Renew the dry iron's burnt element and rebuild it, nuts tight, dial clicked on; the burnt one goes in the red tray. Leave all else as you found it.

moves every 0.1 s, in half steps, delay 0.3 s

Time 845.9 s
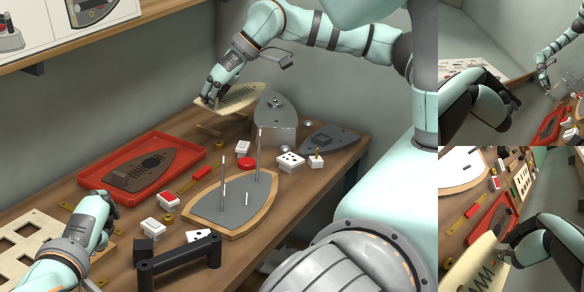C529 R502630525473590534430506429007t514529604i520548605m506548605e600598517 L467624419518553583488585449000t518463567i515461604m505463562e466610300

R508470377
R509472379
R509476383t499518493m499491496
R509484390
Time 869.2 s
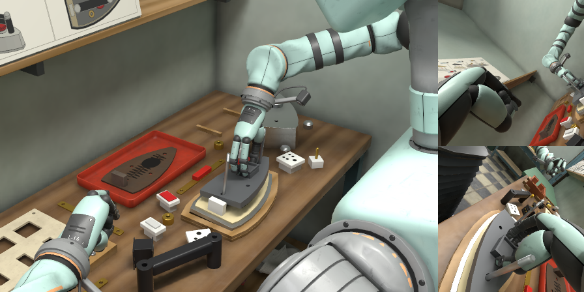C529 R518650493500600491446493416027t512519604i520559606m505559605e598587517 L467624418518553583488585449000t518463567i515461604m505463562e466610300

hold
R506500501497502507500
hold
hold
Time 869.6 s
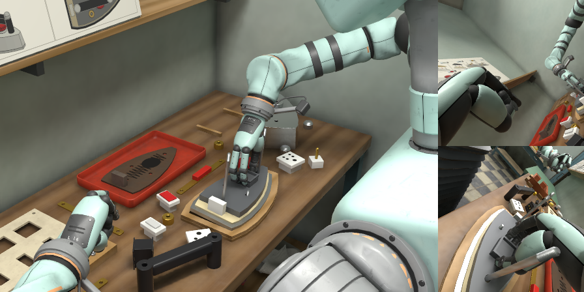C529 R518654493500600492447493416027t512518605i520558606m505558604e597588517 L467624418518553583488585449000t518463567i515461604m505463562e466610300

R502498499
R501498497
Ri498479492m500488495
hold
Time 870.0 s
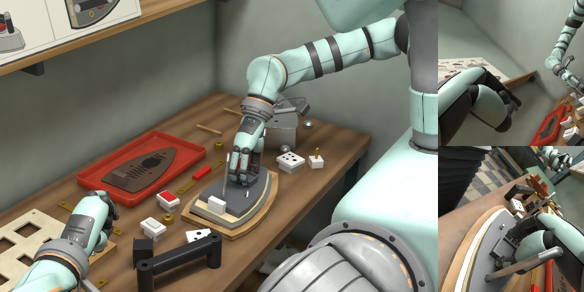C529 R518654493500600492447493416027t512518605i520557606m505557604e597588517 L467624418518553583488585449000t518463567i515461604m505463562e466610300

R504496500
hold
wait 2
R502496496
R500496493
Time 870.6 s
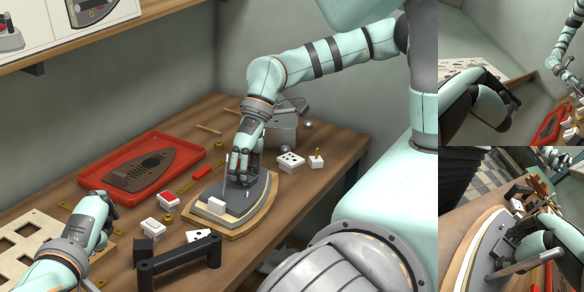C529 R518654493499600492446493416027t513518605i522557606m505557604e597588517 L467624418518553583488585449000t518463567i515461604m505463562e466610300

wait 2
R505496497
R506496498
R504496500
R504496500
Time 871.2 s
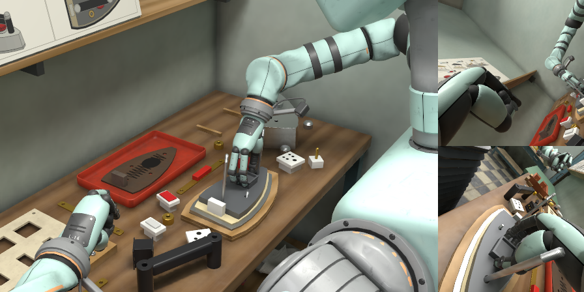C529 R517654493499600492446493416027t513517605i522556605m505557604e597588517 L467624419518553583488585449000t518463567i515461604m505463562e466610300

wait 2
R504500500498502504500t501520495i497489497m500494498
Rt501500500i500499500m500499500
Rt500499500i500501500m500501500
Rt500499500i501502500m500502500
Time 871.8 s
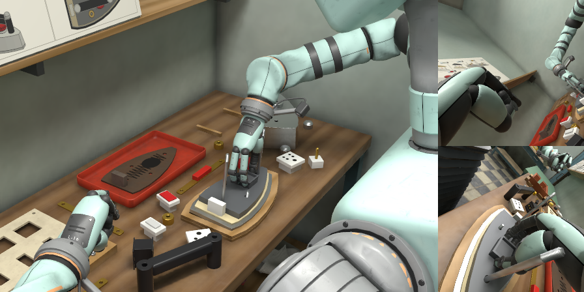C529 R518654493499600492446493416027t513517605i522557605m505557604e597588517 L467624418518553583488585449000t518463567i515461604m505463562e466610300

Rt501499500i500502500m500503500
Rt501498499i500503500m500503500 L504496500500500500500
Rt502494499i500508500m500508501
Rt502495499i499507500
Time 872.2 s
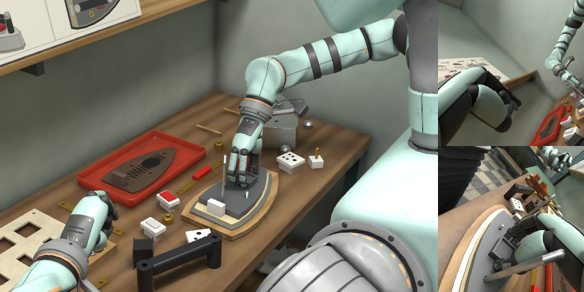C529 R517654493499600492447493416032t511514605i522558606m506558604e597588517 L467624418518553583489585449000t518463567i515461604m505463562e466610300

Rt502496499m500504501
R508500502i499501499
Rt503498499
hold
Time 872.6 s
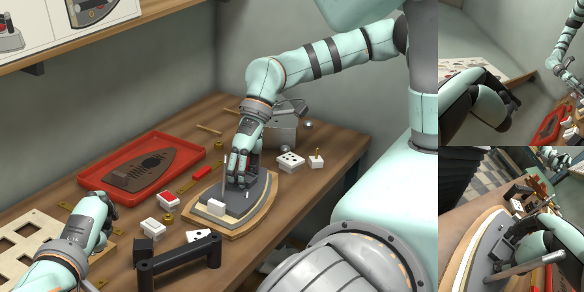C529 R517654492499600491447492416040t511513605i521565606m506566605e597589517 L467624418518553583489585449000t518463567i515461604m505463562e466610300

hold
R506498501499502498500
R501496502497500492500
R500494504497500488500
R499492506498502485500t503500500
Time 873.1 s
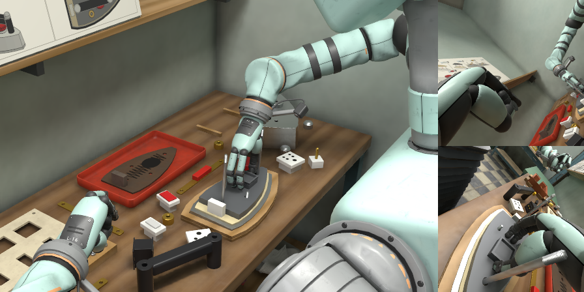C529 R517654492500600491447492416041t512512604i521566605m506566605e596589517 L467624418518553583489585449000t518463567i515461604m505463562e466610300

R497492507497502483500t502500500
R494488506497500483500t500501500
R492482503498500485500t498501501
R490476504499498491500
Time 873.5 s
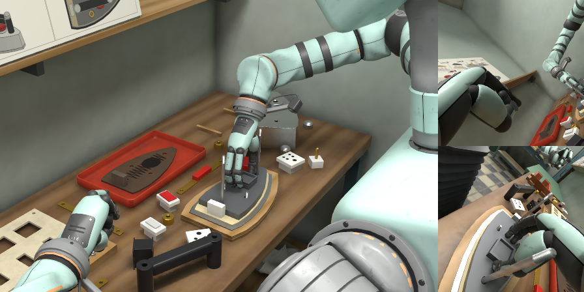C529 R517654493511599489446496416042t514511604i521566605m506566605e591589517 L467624419518553583489585449000t518463567i515461604m505463562e466610300

R493474507500484496500
R495474510502464499500t499501500
R490482518502436503500
R487492527502412503500
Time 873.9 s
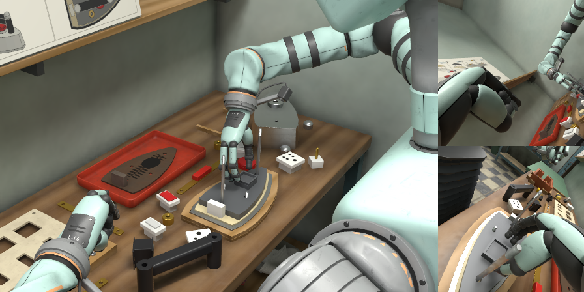C529 R515650495520597488448500415041t513512605i521566605m506566605e585587517 L467624419518553583489585449000t518463567i515461604m505463562e466610300

R484498531502396503500
R483498532500390504500
R483498532500388504500
R485498536500386504500
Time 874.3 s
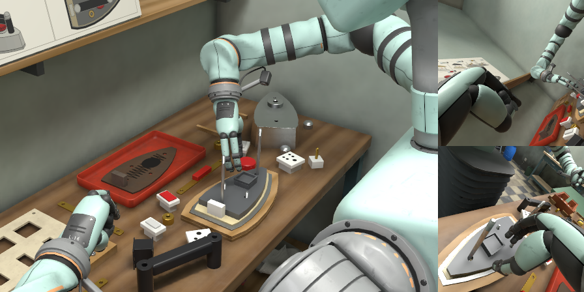C529 R512648500521598500499500400040t513513605i521566605m506566605e567586513 L467624419518553583489585449000t518463567i515461604m505463562e466610300

R485498540498386504500
R484498543497388502500
R485498547497388502500
R484496550494386502500
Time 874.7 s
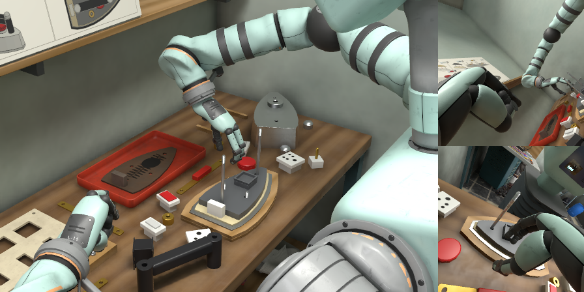C529 R508648508511599512574500432040t513513605i521566605m506566605e549580503 L467624418518553583489585449000t518463567i515461604m505463562e466610300

R484494553493386500500
R482492558494388499500
R486496563493398497500
R493502568492416495500
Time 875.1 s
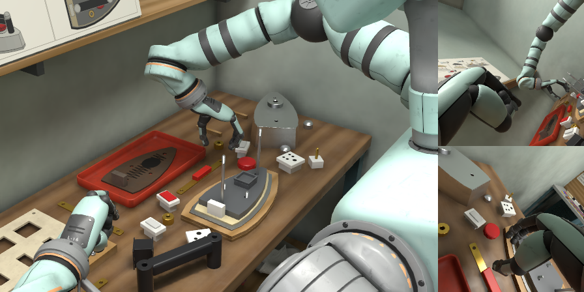C529 R503648519499599511599500510040t513513605i521566605m506566605e546573499 L467624418518553583489585449000t518463567i515461604m505463562e466610300

R509514567492466495500
R523524563495516496500
R525534548496534498500
R520536528497532499500
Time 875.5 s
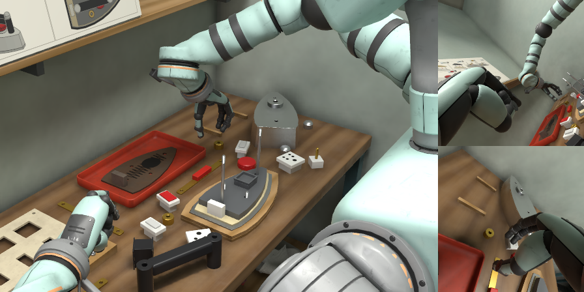C529 R501648532497600503572500569040t513513605i521566605m506566605e551572502 L467624418518553583489585449000t518463567i515461604m505463562e466610300

R512522511500518500500
R506504501502506499500
hold
hold
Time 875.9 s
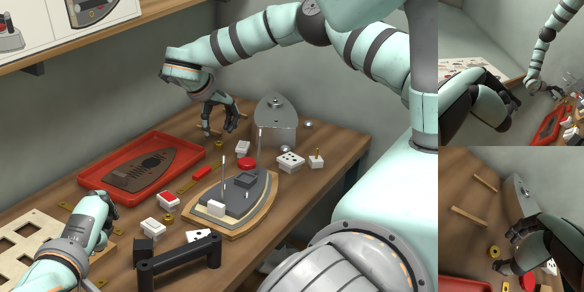C529 R505655541500600500585500552040t513513605i521566605m506566605e548581502 L467624419518553583489585449000t518463567i515461604m505463562e466610300

R503498501
hold
R503508501t500501500i499499501m500499500
R503524501t501510499i499496500m500495499
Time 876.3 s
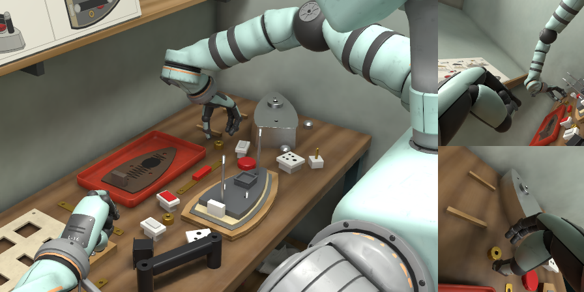C529 R505655541500600500586500551040t513513605i521566605m506566605e548581502 L467624418518553583489585449000t518463567i515461604m505463562e466610300

R502532499498498501500t500503500i500498500m500497500
R502534499t500507499i500496499m500496499
R503522498t501519495i499490498m499490497
R503508498t500499500i500499500m500499500
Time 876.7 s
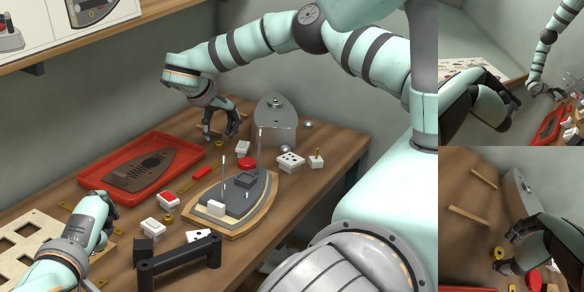C529 R505659542500600500586500551034t513517605i520564605m506563605e547585502 L467624418518553583489585449000t518463567i515461604m505463562e466610300

Rt500496501i500501501m500502501
Rt499488502i501505502
Rt499489502i501505502
R504502502t499501501i501498501m500495501
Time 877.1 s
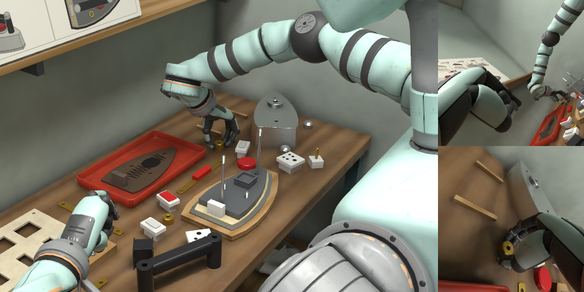C529 R505663541500600500586500552019t513526603i519558604m505558604e547587502 L467624418518553583489585449000t518463567i515461604m505463562e466610300

R505494504i500496500m500490500
R505492504t500506500i500495500m500490500
R504492500t500506500i500494500m500494500
Rt500501500i500495500m500499500
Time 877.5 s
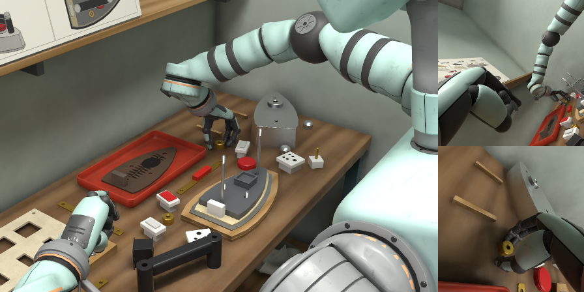C529 R505663542500600500586500552027t513519605i520558606m505559605e547586502 L467624418518553583489585449000t518463567i515461604m505463562e466611300

R503494498t500503499i500499500m500498499
Rt501509498i499498499m500496498
Rt501513496i499497498m500494497
hold
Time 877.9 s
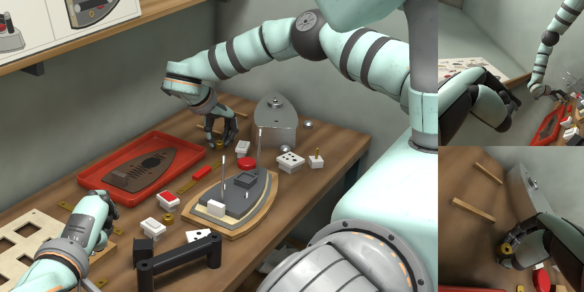C529 R505662542500600500585500552017t512523605i520553606m505552606e547585502 L467624418518553583489585449000t518463567i515461604m505463562e466610300

Rt501512496i499494498m500493497
R503486498t501511497
R503468498
R504450488500484500500m499493498
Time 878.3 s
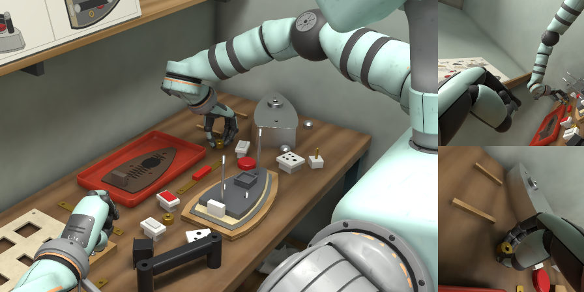C529 R505662542500600500585500552015t513525604i520553605m506551605e547585502 L467624419518553583489585449000t518463567i515461604m505463562e466610300

R505436471500458500500
R506440454500434500500t500512497
R507456439500414500500t501514496i499494498m500493497
R505472433500402500500t501516495i499493498m500492496
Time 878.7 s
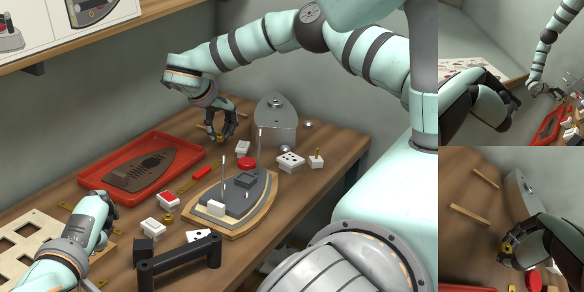C529 R505654540500600500580500560014t513525604i520553605m505551605e552575504 L467624419518553583489585449000t518463567i515461604m505463562e466610300

R504484431500398500500t501517495
R505492429499398498500
R506496430497398499500
R506498430497398499500
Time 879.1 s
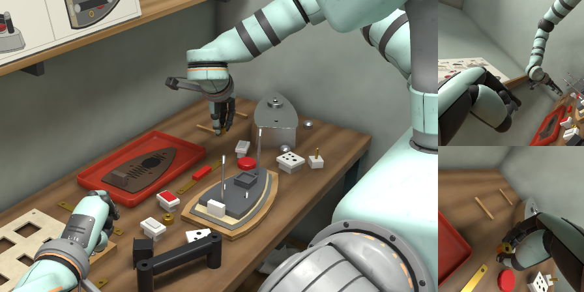C529 R506646527500600501526499597014t513525604i520553605m506550605e566562507 L467624418518553583489585449000t518463567i515461604m505463562e466610300

R506498430498398501500
R506498430498398501500
R506500430497398499500
R505502433498400501500e542518511
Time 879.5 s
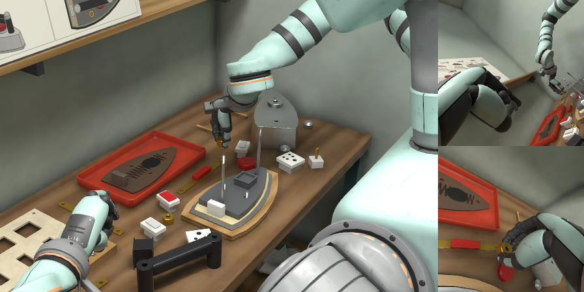C529 R507646511500600501451500587014t513525605i520553605m506551605e580560510 L467624418518553583489585449000t518463567i515461604m505463562e466610300

R504502439498406501500e534520512
R503504448498420501500e510512505
R503508463498440501500
R501508478498464501500
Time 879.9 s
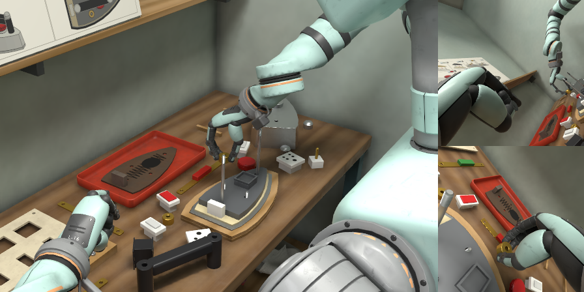C529 R507646496500600501404500529014t513525605i520553605m506551605e589563512 L467624418518553583489585449000t518463567i515461604m505463562e466610300

R499504491
hold
hold
hold
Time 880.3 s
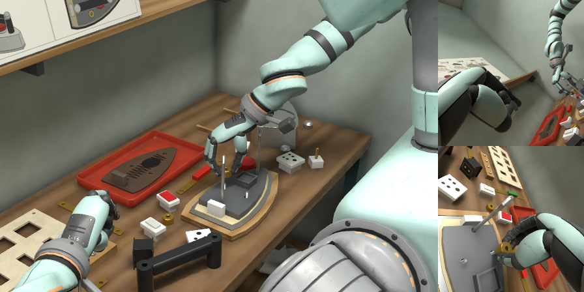C529 R507648489500600500400500491014t513525605i520553605m506551605e588563512 L467624419518553583489585449000t518463567i515461604m505463562e466610300

hold
hold
R503500501
hold
hold
